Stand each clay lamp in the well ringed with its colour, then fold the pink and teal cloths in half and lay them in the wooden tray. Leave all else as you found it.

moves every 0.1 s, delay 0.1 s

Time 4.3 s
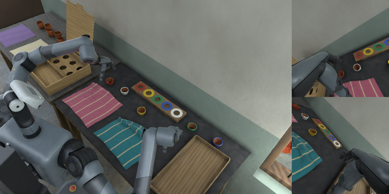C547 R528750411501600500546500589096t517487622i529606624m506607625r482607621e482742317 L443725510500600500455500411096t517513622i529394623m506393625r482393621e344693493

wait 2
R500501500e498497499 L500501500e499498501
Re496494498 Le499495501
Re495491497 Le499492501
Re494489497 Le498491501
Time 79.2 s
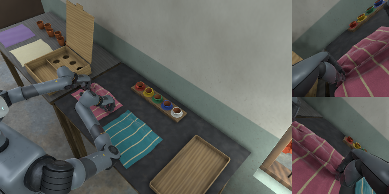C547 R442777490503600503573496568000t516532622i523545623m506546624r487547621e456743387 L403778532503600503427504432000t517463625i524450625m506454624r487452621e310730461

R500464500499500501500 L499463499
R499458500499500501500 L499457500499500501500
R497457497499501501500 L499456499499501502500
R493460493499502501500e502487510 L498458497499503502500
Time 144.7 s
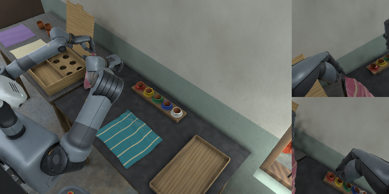C547 R456713508507593535568470566000t516542622i524551625m506551624r487551621e466641396 L420713545535593506432530433000t516459624i524451625m506453624r487453621e315709481

R499500500
Rm500499500
Rt500502500
Rt500502499i500501499
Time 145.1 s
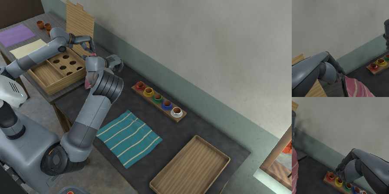C547 R455713508507593535568470566000t515542622i524551625m506551624r487551621e465641396 L420713545535593506432530433000t516459624i524451625m506453624r487453621e315709481

hold
Rt500501499
Rt500502499
Rt500502499
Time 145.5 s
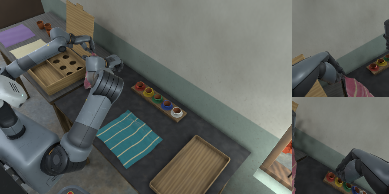C547 R456713508507594535568470566000t515542622i524551625m506551625r487551621e465641396 L420713545535593506432530433000t516459624i524451625m506453624r487453621e315709481

hold
Ri500501500
Ri500502500
Ri500502500
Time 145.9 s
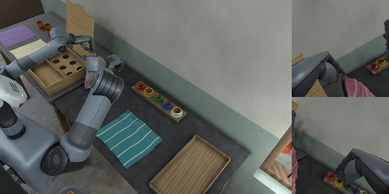C547 R456713508507594535568470566000t515541622i524551625m506551625r487551621e465641396 L420713545535593506432530433000t516459624i524451625m506453624r487453621e315709481

Ri500502500
Rt500501499i500502500
Ri500502500
Ri500502500
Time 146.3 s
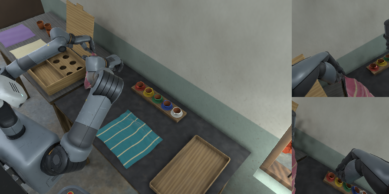C547 R456713508507594535568470566000t515541622i524551625m506551625r487551621e465641396 L420713545535593506432530433000t516459624i524451625m506453624r487453621e315709481

Ri500502500
Ri500502500
Ri500502500
Ri500502500
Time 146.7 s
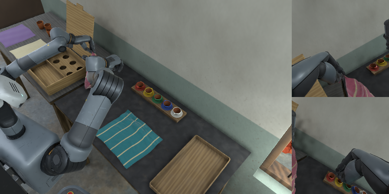C547 R456713508507594535568470566000t515541621i524551625m506550624r487551621e465641396 L420713545535593506432530433000t516459624i524451625m506453624r487453621e315709481

hold
R499501500
R497504499499499500500
R493508498497497501500e507507502
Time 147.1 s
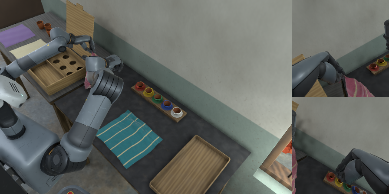C547 R455713508507594535568470567000t515541621i524551625m506550624r487551621e465641396 L420713545535593506432530433000t516459624i524451625m506453624r487453621e315709481

R489513496496496502500e512512504
R486517495495495502500e514515505
R483519494495494502500e516519506
R480519492494493503500e519523505 L500500500
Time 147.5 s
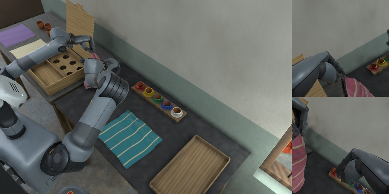C547 R450720507503596529564476573000t515541621i524551625m506550624r487551621e470646398 L420713545535593506432530433000t516459624i524451625m506453624r487453621e315709481

R479519490493492504500e521527504
R480517488494492504500e523531503
R483514488495492504500e525535500
R487510487495492504500e525538498
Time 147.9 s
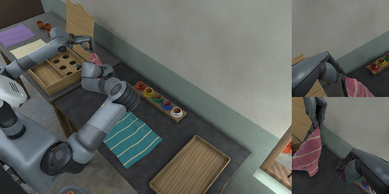C547 R441727502495598520557486581000t515541621i524551625m506550624r487551621e479657399 L420713545535593506432530433000t516459624i524451625m506453624r487453621e315709482

R492507486495492504500e525539494
R499503486496492504500e524542491
R506501486497494504500i500503500e523543487
R515499485498495503500e521541482
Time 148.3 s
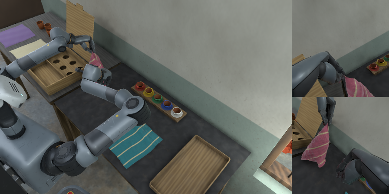C547 R439730496488599512547495588000t515541621i524551625m506550624r487551621e489675397 L420713545535593506432530433000t516459624i524451625m506453624r487453621e315709482

R522497484499496501500e519542479
R528497483499498500500e516541477
R534498481498499499500e513536474 Le500501500
R538499479498500498500e511533472
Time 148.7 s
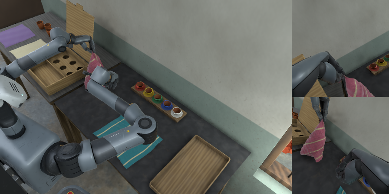C547 R450729488486599509543497590000t515541621i524551625m506550624r487551621e498693388 L420713545535593506432530433000t516459624i524451625m506453624r487453621e315709481

R540500478498500497500e509530470
R541501476498501496500e506526472
R539501475497502496500e504521474
R536502475497502496500e502519476
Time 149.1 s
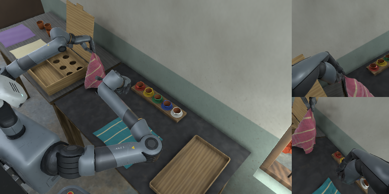C547 R468729477491599507544498590000t515541621i524551625m506550624r487551621e502706375 L420713545535593506432530434000t516459624i524451625m506453624r487453621e315709481

R533502477497502495500e502516475
R528502479497502496500e501512479
R524502481497502496500e500509483
R518502485497501497500e500507487
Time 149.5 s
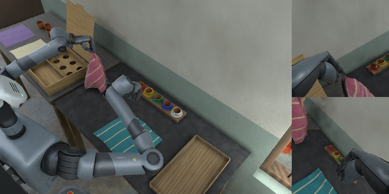C547 R482730467497600502547499588000t515541621i524551625m506550624r487551621e503713364 L420713545535593506432530434000t516459624i524451625m506453624r487453621e315709482

R512501490498501498500e500504492
R506500494e500502495
Ri500502500e500501498
hold
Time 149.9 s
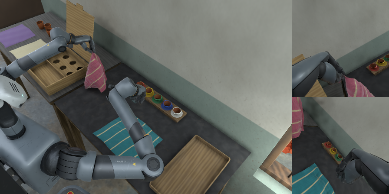C547 R487730463500600500548500588000t515541621i524551625m506550624r487551621e502715360 L420713545535593506432530434000t516459624i524451625m506453624r487453621e315709482

hold
hold
L502496498501500501500
L504492495
L507486491501499502500
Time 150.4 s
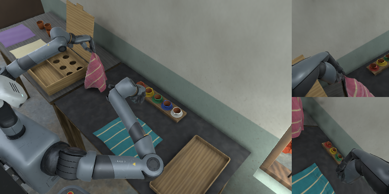C547 R486730463500600500548500588000t515541621i524551625m506550624r487551621e502715360 L420712545535594507431530434000t516459624i524451625m506453624r487453621e315709482

L510481488502498502500
Ri500503500 L513476484503498503500
L516474480503499503500
L520477478503499503500
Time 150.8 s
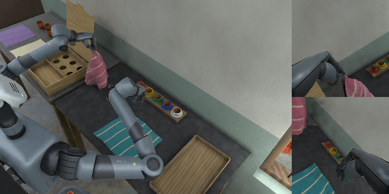C547 R486730463500600500548500588000t515541621i524551625m506550624r487551621e502715360 L425703539531595511432530433000t516459624i524451625m506453624r487453621e319706483

L522482476503499503500e517489505
L523488475503499503500e516490504
L525492474502499502500
L526495473502499502500
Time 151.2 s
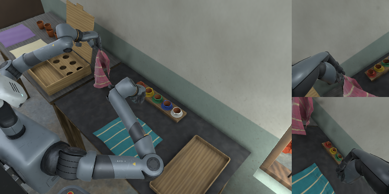C547 R486731463500600500548500588000t515541621i524551625m506550624r487551621e502715360 L435697528526595515431530433000t516459624i524451625m506453624r487453621e326701485

L527497472502499501500
R501500499 L527498471502499501500
L527497471502500501500
L526496471502500501500
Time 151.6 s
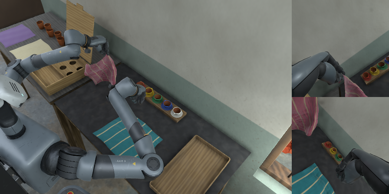C547 R487731463500600500548500588000t515541621i524551625m506550624r487551621e502715360 L446697517524595518432530433000t515459624i524451625m506453624r487453621e336700486

L524496472502499501500
L519498474501500501500
L513499477501500500500
R500499497 L504502482
